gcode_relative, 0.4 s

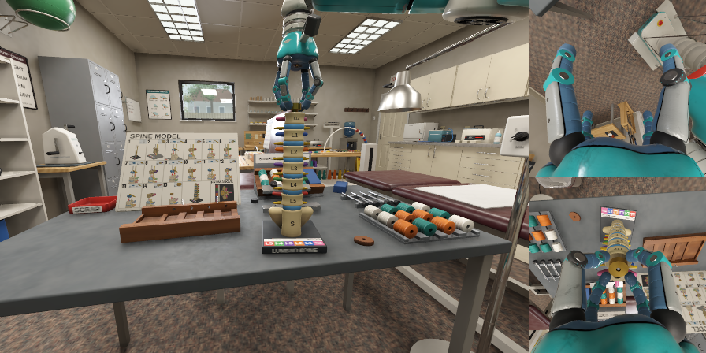R 526 -297 316, 0 1 -100, 90 43 1, 34, tips 0 -24 123, 24 0 123, 0 24 123, -24 0 123. L 361 259 308, 0 0 -100, 0 -100 0, 126, tips 0 73 123, 73 0 123, 0 -73 123, -73 0 123. Base. Head -27 11. Camera 161 -42 247, 88 -44 -19, -45 -89 0

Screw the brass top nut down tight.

T1 G91 G1 X0.6 Y0.3 Z0.2 A0.0 B0.1 C-17.3 S25.7
T1 M100 (thumb) 0.0 4.0 0.0
T1 M100 (index) -7.2 0.0 -0.3
T1 M100 (middle) 0.0 -4.7 -0.3
T1 M100 (ring) 4.1 0.0 0.0
